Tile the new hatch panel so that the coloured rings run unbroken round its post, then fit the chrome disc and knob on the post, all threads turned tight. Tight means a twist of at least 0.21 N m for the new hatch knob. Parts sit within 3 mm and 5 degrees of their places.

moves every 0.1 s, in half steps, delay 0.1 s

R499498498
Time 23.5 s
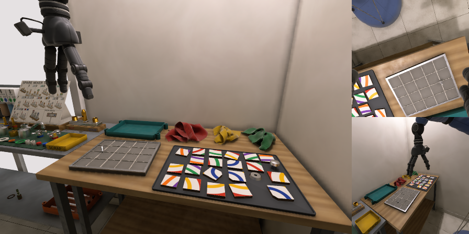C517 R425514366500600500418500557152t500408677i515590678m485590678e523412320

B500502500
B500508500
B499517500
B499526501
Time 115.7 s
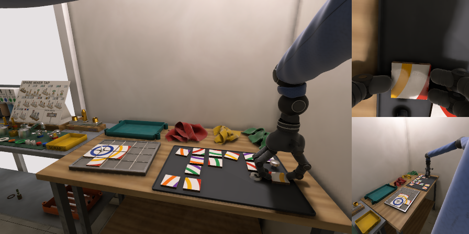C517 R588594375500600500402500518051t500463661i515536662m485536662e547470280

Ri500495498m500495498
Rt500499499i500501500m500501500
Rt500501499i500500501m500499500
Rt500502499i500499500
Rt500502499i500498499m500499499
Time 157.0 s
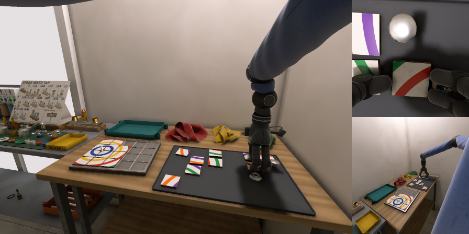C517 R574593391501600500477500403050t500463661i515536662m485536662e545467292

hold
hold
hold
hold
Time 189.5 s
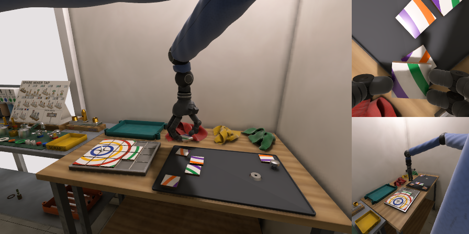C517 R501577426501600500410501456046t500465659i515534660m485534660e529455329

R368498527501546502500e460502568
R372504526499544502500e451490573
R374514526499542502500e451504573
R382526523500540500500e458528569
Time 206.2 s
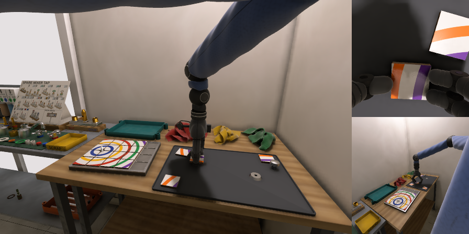C517 R519590403499600500519500598046t500465659i515533660m485533660e542464304

R475442499499484498500e492464502
R459448502499468498500e491472511
R438462502498450501500e489472518
R421476503498436501500e485474527
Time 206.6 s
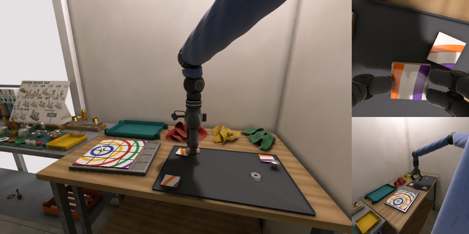C517 R511580403500600500496500600046t500465659i515533660m485533660e539456305

R407488503500424500500e482480537
R397494504500416500500e480482544
R396498502498416501500e479486548
R396498502498416501500e478488551
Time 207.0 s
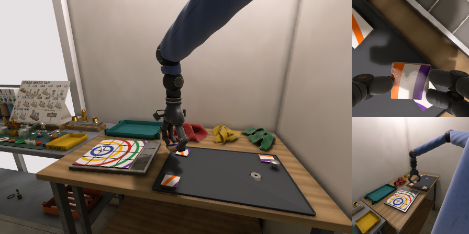C517 R491579404500600499440501580046t500465659i515533660m485533660e535451314

R397508504500416500500e473490556
R401518503501420502500e473496556
R413526501501430502500e474506554
R432528502500444500500e480512546
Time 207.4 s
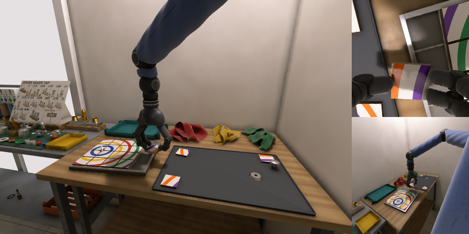C517 R470582404501600500406501533046t500465659i515533660m485533660e529449327

R452526500500460500500e484512536
R468518499501476502500e492516521
R485508498501490502500e500512506
hold
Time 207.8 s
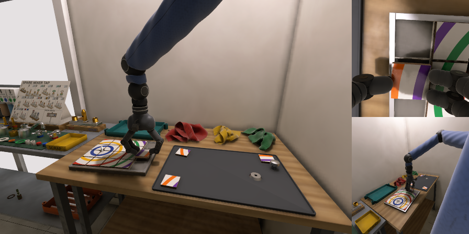C517 R463587405500600500401500513046t500465659i515533660m485533660e526451333

R498496501500500500500i500496498m500496498
hold
R498498499
R498504499
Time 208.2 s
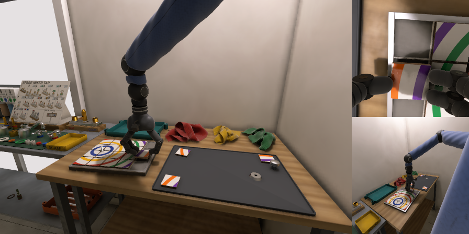C517 R463587405500600500401500513046t500465659i515533660m485533660e526451333

R498508499
R498510499
R498508499
R498506499
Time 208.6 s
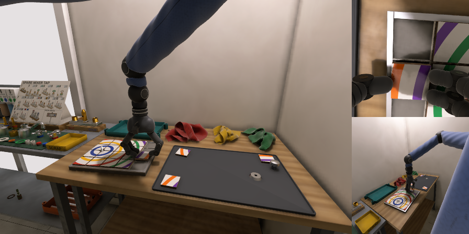C517 R463589405500600499401500513046t500465659i515533660m485533660e526452333

hold
hold
R498498501
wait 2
R498496501500498500500
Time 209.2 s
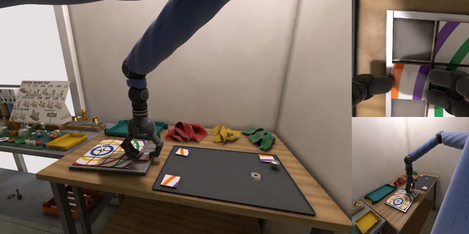C517 R463590405500600500401500513046t500465659i515533660m485533660e526453333

R499496502
R499498502500498500500
hold
hold
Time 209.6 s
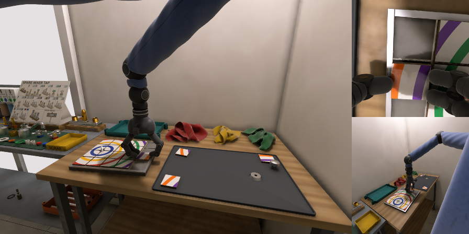C517 R463590405500600499401500511046t500465659i515533660m485533660e526453334

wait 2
Rt500504499i500497499m500497499
R498496499t500501500i500499500m500499500
Rt500499501i500501500m500501500
R498494501i500502501m500502501
Rt500499501
R498492499i500502502m500502502
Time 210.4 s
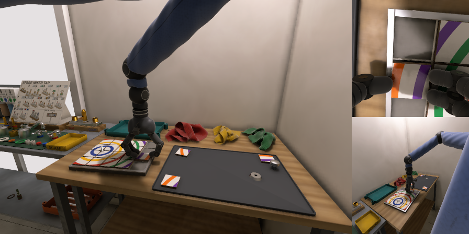C517 R463590405500600500401500511048t500464660i515534660m485534660e526453333

R498486499t500499501
R500470500
R506454498i500500501
R525450499e506470471
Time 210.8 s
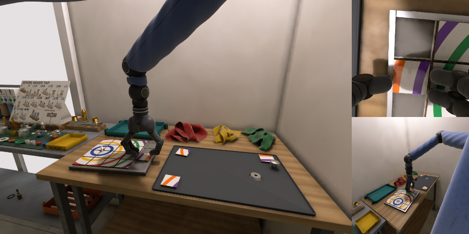C517 R464586405500600500401500511050t500463661i515536662m485536662e527450331

R546456501500502500500
R575468500
R598480500500502500500
R617490500499504498500e527502444
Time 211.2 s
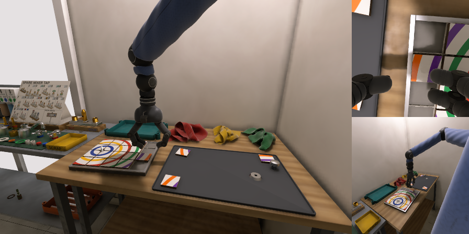C517 R477578405500600500401500512050t500463661i515536662m485536662e531446320

R628494501499504498500e524502447
R630496500499504498500e521506452
R632496500e520510456
R632498500501504498500e516510464
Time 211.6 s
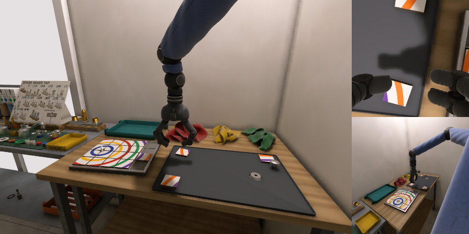C517 R504577405499600499401500515050t500463661i515536662m485536662e535447310

R628498501e513510473
R632498500499504498500e514522477
R628496501499504498500e518542482
R628498501501504498500
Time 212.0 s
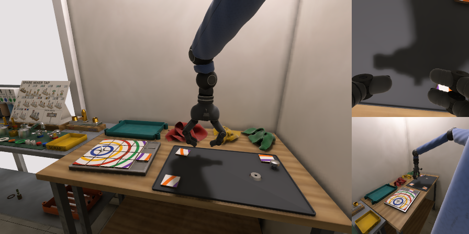C517 R533577405499600499402499517050t500463661i515536662m485536662e539451304

R627496499501504498500
R630496500
R628498501501504496500e496516528
R626510502e493522540
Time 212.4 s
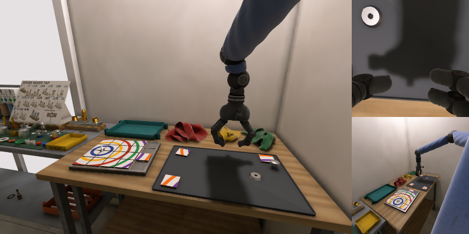C517 R561577405499600500402499520050t500463661i515536662m485536662e539455305

R624524502501504496500e494538548
R605536502e499562544
R586540501e499568544
R556536500499502498500
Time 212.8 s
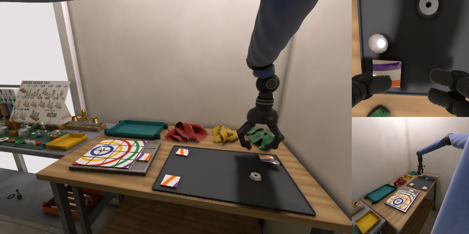C517 R587584405499600499402499522050t500463661i515536662m485536662e539464313

R530524501
R509510502
hold
R496496499501500498500
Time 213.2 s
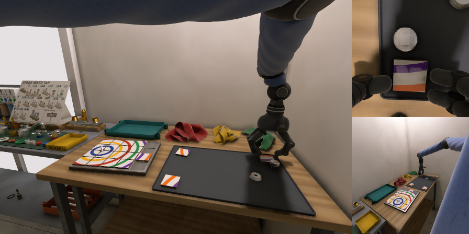C517 R594589405499600499403500523050t500463661i515536662m485536662e538468316

hold
hold
R498508501
R498516499
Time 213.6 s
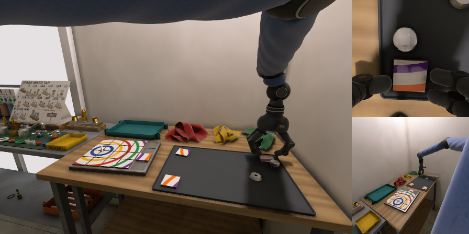C517 R594589405500600500403500523050t500463661i515536662m485536662e538468315

R498518499
R498514499
R498508499
R496504499
